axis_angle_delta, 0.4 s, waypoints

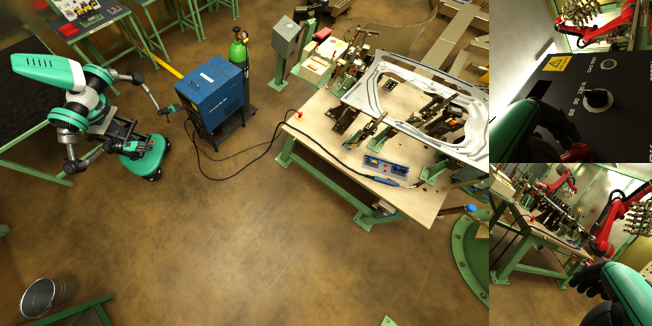R 523 -260 899, 48 10 -87, 85 18 50, 86, tips 15 -4 124, 21 97 125, 4 97 125, -12 98 121, -28 98 106. L 535 346 646, 73 65 -23, -61 46 -65, 21, tips 15 -29 124, 23 -65 126, 6 -65 126, -10 -40 66, -21 -39 60. Base. Camera 1338 -775 1976, -9 40 -91, 99 12 -4

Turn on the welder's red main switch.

right position: 0.0 0.0 0.0
left position: 0.0 0.0 0.0; gripper: 0.0; thumb: 0.0 -0.7 0.0; index: 0.0 1.0 0.0; middle: 0.0 1.0 0.0; ring: 0.0 0.0 0.0; little: 0.1 0.0 0.0
base: 0.0 0.0 0.0
